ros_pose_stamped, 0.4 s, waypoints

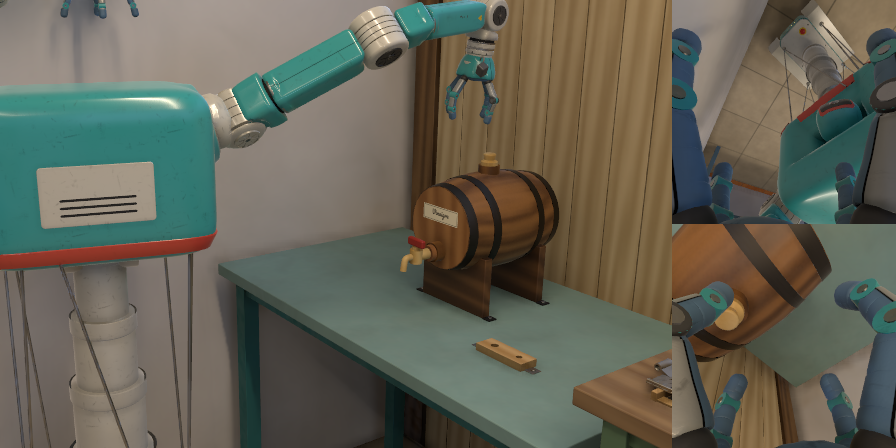R 61 -796 434, 7 11 -99, 92 39 11, 89, tips 0 -51 123, 51 0 123, 0 51 123, -52 0 123. L 350 -57 641, 0 0 -100, 0 -100 0, 126, tips 0 73 123, 73 0 123, 0 -73 123, -73 0 123. Base. Camera -1569 76 705, 91 -32 -28, -33 -94 1
right_pose: {position: {x: 0.0607, y: -0.7961, z: 0.4338}, orientation: {x: 0.550, y: 0.833, z: 0.065, w: 0.001}}
right_gripper: {position: 0.0891}
right_thumb: {thumb_x: 0.0000, thumb_y: -0.0512, thumb_z: 0.1231}
right_index: {index_x: 0.0513, index_y: 0.0000, index_z: 0.1231}
right_middle: {middle_x: 0.0000, middle_y: 0.0513, middle_z: 0.1233}
right_ring: {ring_x: -0.0517, ring_y: 0.0000, ring_z: 0.1231}
left_pose: {position: {x: 0.3497, y: -0.0567, z: 0.6410}, orientation: {x: 1.000, y: 0.000, z: 0.000, w: 0.001}}
left_gripper: {position: 0.1261}
left_thumb: {thumb_x: 0.0000, thumb_y: 0.0727, thumb_z: 0.1231}
left_index: {index_x: 0.0728, index_y: 0.0000, index_z: 0.1231}
left_middle: {middle_x: 0.0000, middle_y: -0.0728, middle_z: 0.1231}
left_ring: {ring_x: -0.0728, ring_y: 0.0000, ring_z: 0.1231}
base: {forward: 0.0000, left: 0.0000, turn_left: 0.000}

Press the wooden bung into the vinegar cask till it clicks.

finished: true
